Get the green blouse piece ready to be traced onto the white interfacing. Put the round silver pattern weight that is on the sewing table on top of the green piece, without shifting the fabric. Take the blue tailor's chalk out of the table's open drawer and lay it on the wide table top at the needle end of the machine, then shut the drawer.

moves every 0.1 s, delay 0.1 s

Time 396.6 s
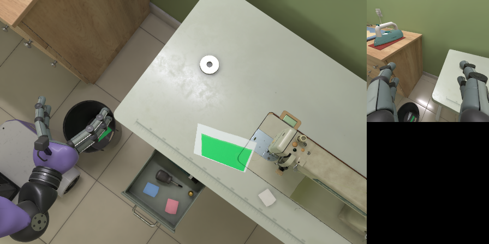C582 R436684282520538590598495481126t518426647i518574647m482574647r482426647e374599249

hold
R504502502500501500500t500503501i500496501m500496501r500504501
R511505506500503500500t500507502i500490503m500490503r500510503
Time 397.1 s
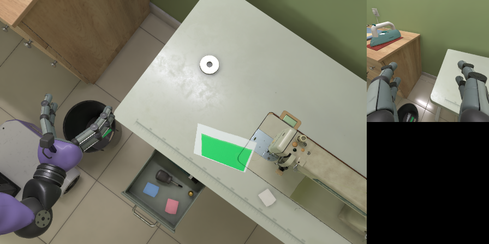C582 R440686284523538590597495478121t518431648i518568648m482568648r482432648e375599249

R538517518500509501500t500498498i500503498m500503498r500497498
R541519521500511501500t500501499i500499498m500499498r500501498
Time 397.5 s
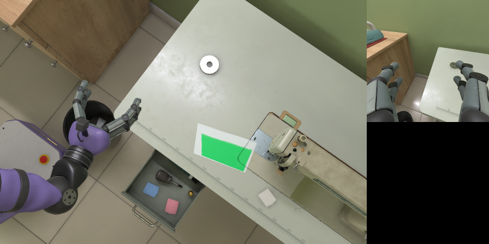C582 R457694292534538586594497465116t518433647i518565647m482565647r482435647e383605252

R544519522499512501500t500508500i500496500m500496500r500504500
R543519522500512501500t500503500i500495500m500495500r500505500
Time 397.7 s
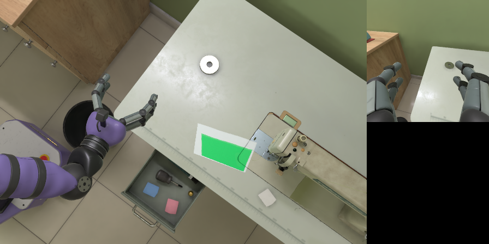C582 R467698297540539583590498457110t518438647i518564647m482564647r482436647e388609254

R543520521500511500500t500508500i500490500m500490500r500510500
R543520522500511500500t500500501i500494501m500494501r500506501
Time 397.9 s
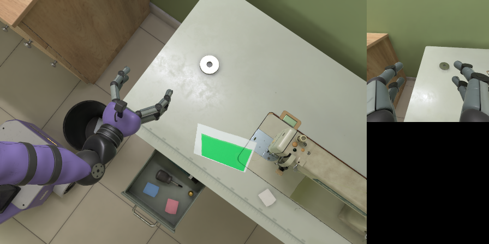C582 R477703302546539579587499450103t518442647i518560647m482560647r482440647e393614256

R542520522500511501500t500509501i500483501m500483501r500517501
R540520522499510501500t500499500i500498500m500498500r500502500
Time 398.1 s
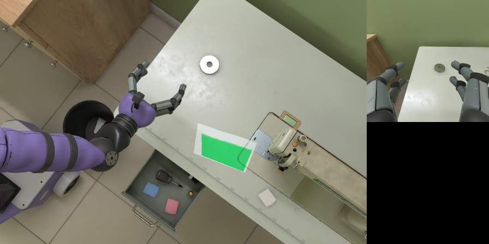C582 R487707307552539576583499444096t518443648i518555647m482555647r482445647e397619259

R538522522499509500500t500505499i500495499m500495499r500505499
R537523522500508500500t500506499i500498499m500498499r500502499
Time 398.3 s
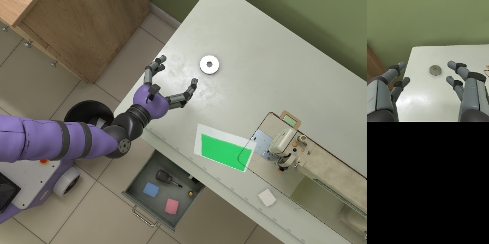C582 R496712311557540572579500438087t518446648i518550648m482550648r482451648e402625263

R535524522500507500500t500510499i500497499m500497499r500503499
R532526522500506500500t500503500i500496500m500496500r500504500
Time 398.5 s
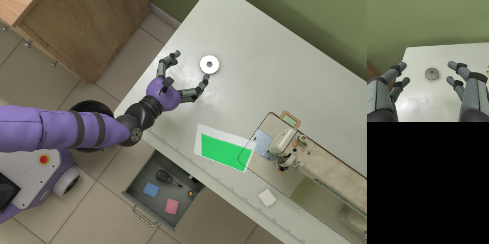C582 R504717316560540569575500434081t518451647i518548647m482548647r482452647e406632267

R527527522500504500500t500502500i500496500m500496500r500504500
R524527521t500501500i500497500m500497500r500503500
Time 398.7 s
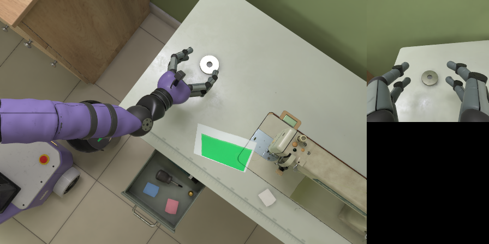C582 R511724321563541567573500431077t518454647i518546647m482546647r482454647e409640270

R519523517
R512517512t500503500i500492500m500492500r500508500
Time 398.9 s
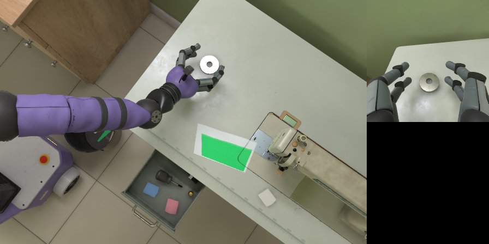C582 R516729326563541566572500431074t518454647i518544647m482544647r482456647e412649274

R507509506t500509500i500485499m500485499r500515499
R503504502t500501500i500498500m500498500r500502500
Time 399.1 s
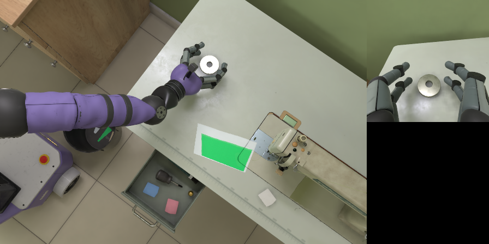C582 R518733328563541566572500431069t518456647i518541647m482541647r482459647e413655276

Ri500506500m500506500r500494500
hold
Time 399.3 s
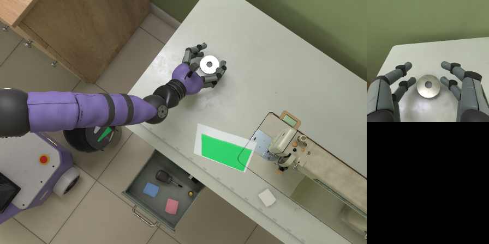C582 R519733328563540566572500431061t518459647i518536646m482536646r482464646e414657277

hold
hold
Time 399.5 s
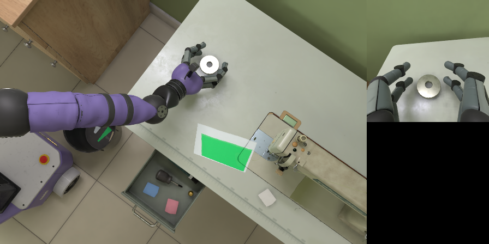C582 R518733328563540566572500431070t518457647i518543647m482543647r482457647e414657277

R500501500
R500503500
R500505499
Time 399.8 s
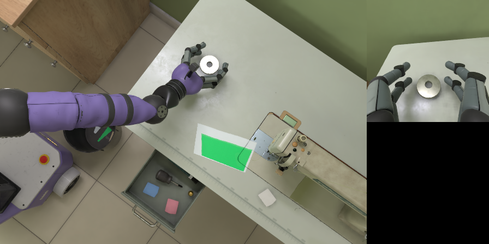C582 R518733328563540566572500431071t518457647i518544647m482544647r482456647e414657277

R500505499
R500504499
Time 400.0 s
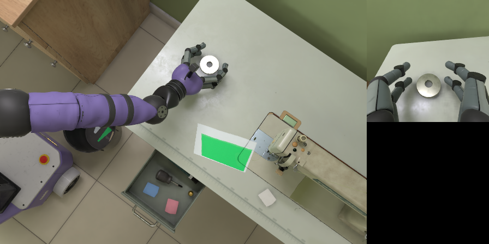C582 R518735328563541566572500431071t518457647i518544647m482544647r482456647e414658277

R500504499
R501505499
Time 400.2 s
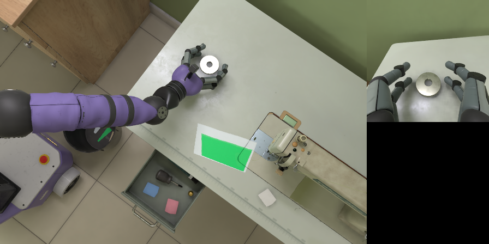C582 R518736328563540566572500431071t518457647i518544647m482544647r482456647e414659277

R501506500
R500506500
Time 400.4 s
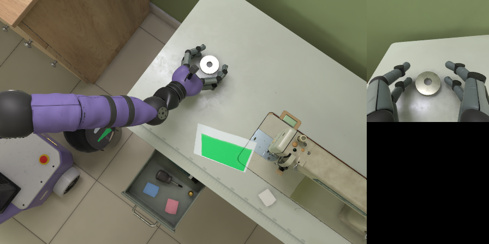C582 R519737328563540566572500431071t518457647i518544647m482544647r482456647e414660276

R499505500
R500504500
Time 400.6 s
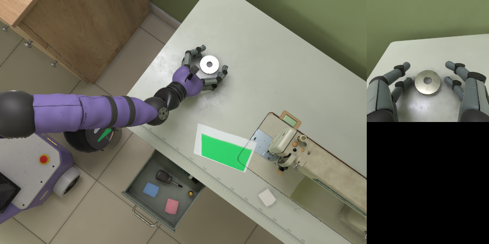C582 R519738328563541566572500431071t518457647i518544647m482544647r482456647e414661277

R500507500
R500500500
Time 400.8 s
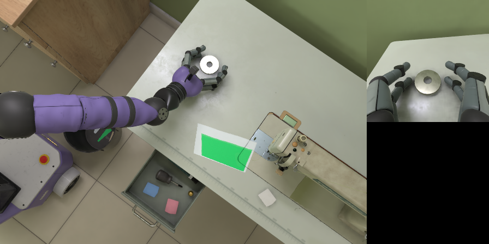C582 R519738328564540566572500431071t518457647i518544647m482544646r482456646e414662276

hold
hold
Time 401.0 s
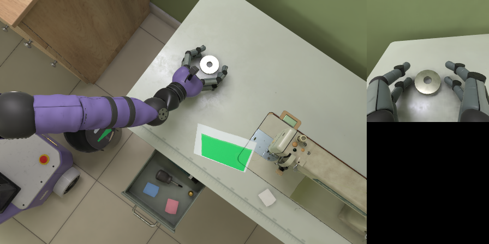C582 R519738328563540566572500431071t518457647i518544647m482544646r482456646e414662276

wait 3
Rt500504500i500496500m500496500r500504500
Rt500510500i500490500m500490500r500510500
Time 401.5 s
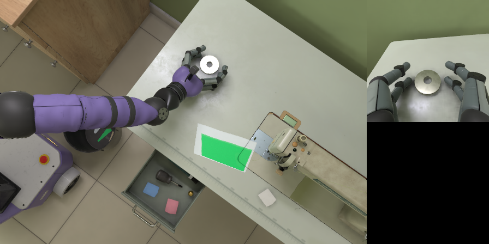C582 R519738328563540566572500431071t518457647i518544647m482544646r482456646e414662276

Rt500512500i500488500m500488500r500512500
Rt500512500i500488500m500488500r500512500
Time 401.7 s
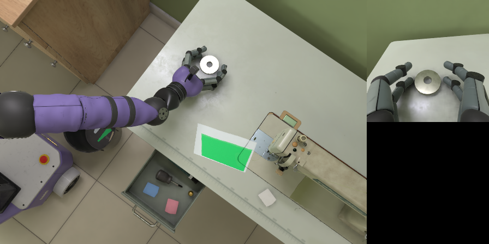C582 R519738328563540566572500431059t518463647i518538647m482539647r482461647e414662276

Rt500501500i500498500m500498500r500503500
Rt500503499i500494499m500492499r500509499
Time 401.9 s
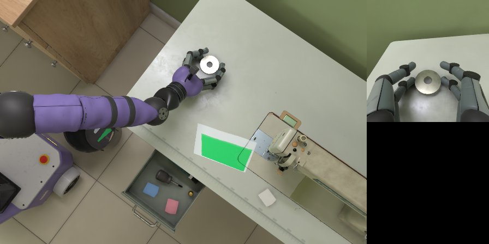C582 R519738328563540566572500431046t518470647i518532647m482536647r482464647e414662276

Rt500507498i500488497m500484497r500516497
Rt500511496i500484495m500480495r500521495
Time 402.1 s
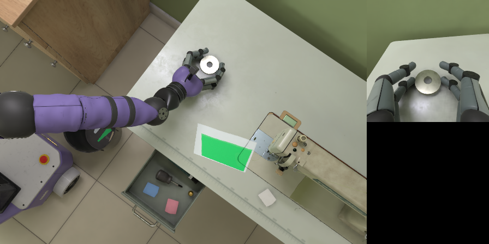C582 R519738328563540566572500431044t518470646i518530646m482535647r482464647e414662276

Rt500508497i500488496r500520495
Rt500503499i500494499
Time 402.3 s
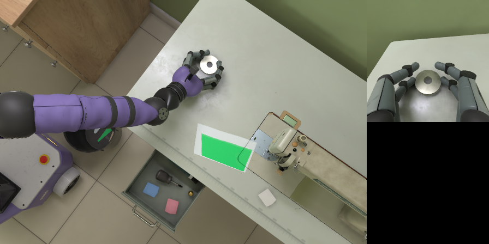C582 R519738328563540566572500431026t518477644i518519643m482535646r482465646e414662276

Rt500497501i500503501m500486497r500514497
R499499499t500499501i500501501m500483496r500518496
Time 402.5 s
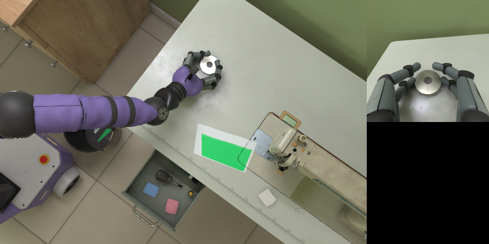C582 R519738328563540566572500431022t518479643i518516642m482535646r482465646e414662276

Ri500499500m500481496r500519496
R500498500t500502500
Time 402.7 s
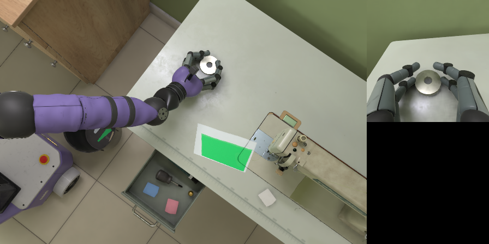C582 R519738328563540566572500431025t518477644i518518643m482535646r482465646e414661276

R500496500
R500493500
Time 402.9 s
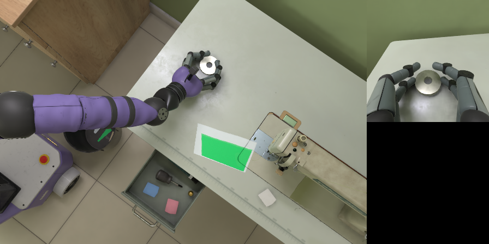C582 R519738328563541566572500431022t518478644i518516643m482535646r482465646e414661276

R500489500
R500486500
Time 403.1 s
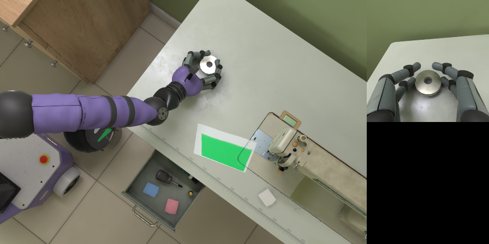C582 R519737328563540566572500431021t518479644i518516643m482535646r482465646e414660276

R500486500
R500491500
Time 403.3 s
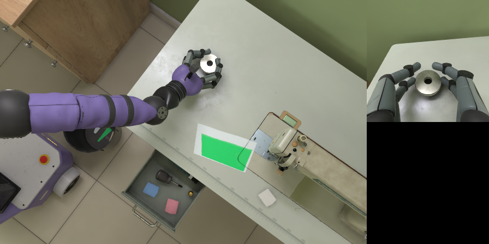C582 R519733328564540566572500431021t518479644i518516643m482535646r482465646e414658276

hold
hold
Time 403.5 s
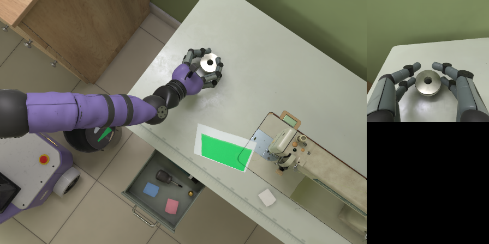C582 R519732328563540566572500431021t518479644i518516643m482535646r482465646e414656276

hold
R500493496500501500500
R501488489
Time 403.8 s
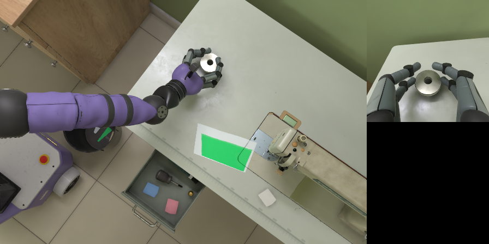C582 R519732328563540566572500431021t518479644i518516643m482535646r482465646e414656276

R502489475500503500500
R503495462500505500500
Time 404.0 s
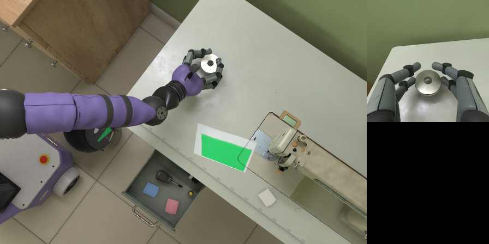C582 R519730326564540565571500430021t518479644i518516643m482535646r482465646e413654275

R504496454500505500500
R504497450500505500500
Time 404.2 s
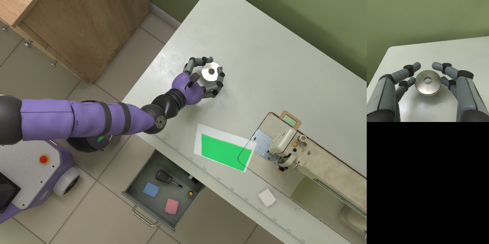C582 R520729317567541563568500427021t518479644i518516643m482535646r482465646e413652271

R505498449500506500500
R505498449500506500500
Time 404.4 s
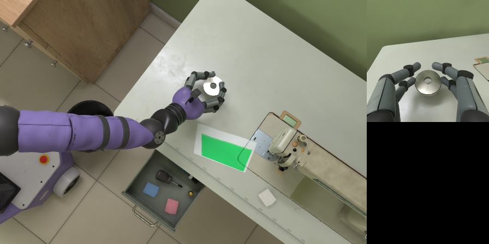C582 R521728306569541560566500425021t518479644i518516643m482535646r482465646e412651266

R504498449500506500500
R504498448500506500500
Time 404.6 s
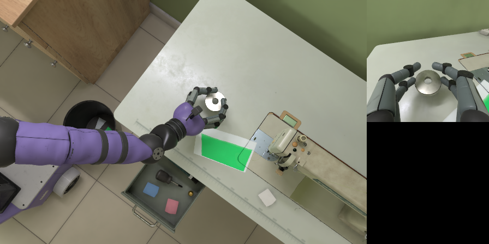C582 R522728294572541557562500422021t518479644i518516643m482535646r482465646e412650261

R505498450500506500500
R505500452500506500500
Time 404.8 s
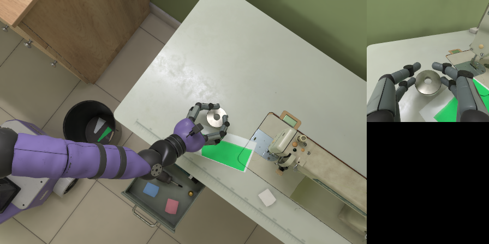C582 R523728283574541553558500419021t518479644i518516643m482535646r482465646e411651256

R504508458500505500500
R503515467500504500500
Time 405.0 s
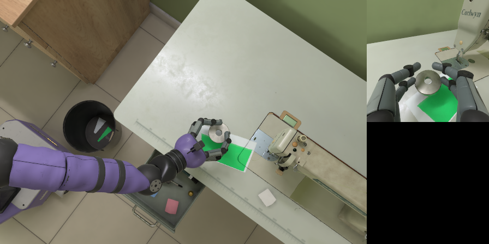C582 R524728272577541550554500416021t518479644i518516643m482535646r482465646e411652252

R501518483
R500516494
